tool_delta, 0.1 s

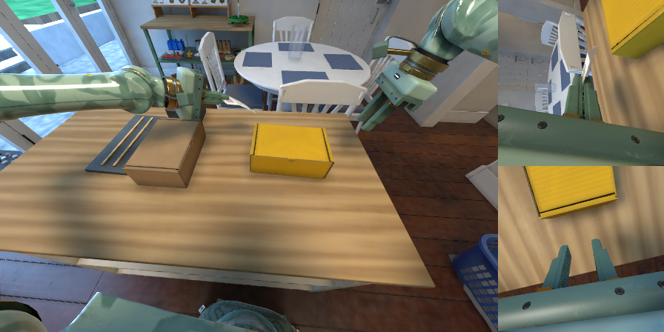R 299 255 357, -25 97 3, 13 0 99, 30. L -71 241 441, 79 36 50, -28 93 -23, 0. Base. Camera 421, 0 77 63, 100 0 0

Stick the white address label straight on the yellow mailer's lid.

R500500500 L524495518502515506499 B500500500
